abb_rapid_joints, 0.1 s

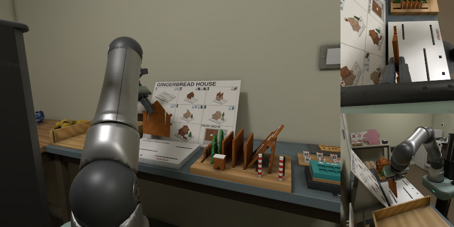R joints -26 42 19 62 -42 108 128, 549 228 152, -3 -66 -75, -100 -4 7, 6. Torso joints 399. Base. Camera -213 -270 299, 87 47 -18, 47 -88 -4
MoveAbsJ [-26.3,42.0,18.7,61.5,-41.6,107.9,127.7], vmax, fine, tool0;
g_MoveTo 6.0;
Set_torso [399.4];
Set_base [0.0,0.0,0.0];

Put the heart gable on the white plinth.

MoveAbsJ [-27.0,43.9,18.2,61.0,-41.3,107.6,129.5], vmax, fine, tool0;
g_MoveTo 5.0;
